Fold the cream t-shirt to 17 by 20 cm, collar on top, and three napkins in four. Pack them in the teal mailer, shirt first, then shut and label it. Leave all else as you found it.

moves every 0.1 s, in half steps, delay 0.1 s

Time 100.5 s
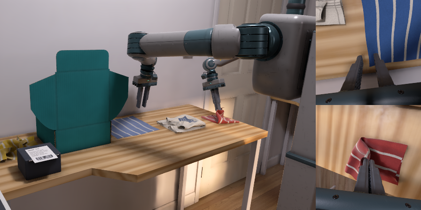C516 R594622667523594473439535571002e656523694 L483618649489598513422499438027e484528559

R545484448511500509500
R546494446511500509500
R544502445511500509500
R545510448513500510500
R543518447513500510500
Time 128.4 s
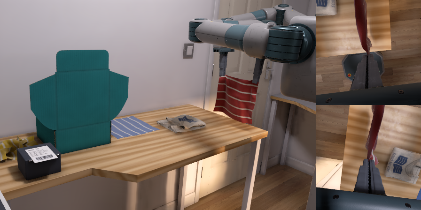C516 R591571661504600495424500434002e669486683 L625571622495600505575501566003e547511596

hold
hold
hold
hold
hold
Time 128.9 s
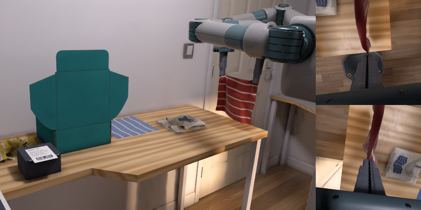C516 R591571661504600495424500434002e669486683 L625571622495600505575501566003e547511596

hold
hold
hold
hold
hold
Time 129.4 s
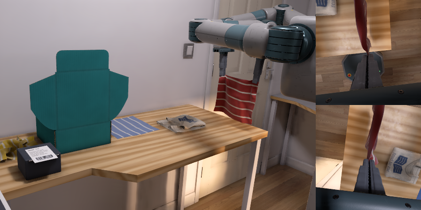C516 R591571661504600495424500434002e669486683 L625571622495600505575501566003e547511596

hold
R505498498500510500500 L494498489500510500500
R513498501500520500500 L487498481501520498500
R521500503499530497500 L476498470501532498500
R527500503499538497500 L470500465499538497500
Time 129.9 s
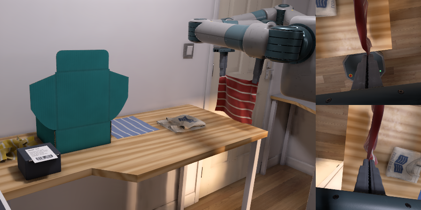C516 R592571661504600494422500438002e670486683 L624571621495600505578500562003e546511595

R532500501499542497500 L466500463499542497500
R537500501499546497500 L464502462499544497500
R540500498499546497500 L465502465499546497500
R541502496499546497500e538494504 L465502467496546498500
R543502491499546497500e536492503 L464502468496546498500
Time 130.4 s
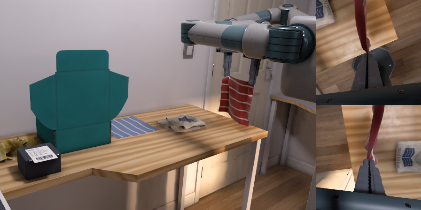C516 R598572662504600492407501463002e677485685 L617572615499600506593499537003e537513589

R542502488497546497500e534494502 L463502470497546497500
R544502485497546497500e538498504 L462504472497546497500
R545504483498546495500e538500504 L463504475499546497500
R546502481500546496500e537496501 L464504477499546497500
R547504477500546496500e535496500 L466504478500546496500
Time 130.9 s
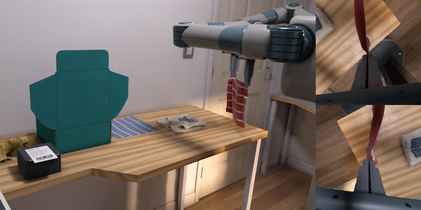C516 R607573660503599490400503494002e685484685 L610573610502600504600497506003e529516581

R549504474498546495500e538494499 L467504481498546495500
R548504471498544495500 L468506483498546495500
R548504467498544495500 L469506486498546495500
R549506463498546495500 L470508489498544495500
R548508460499546493500 L472508490500544496500
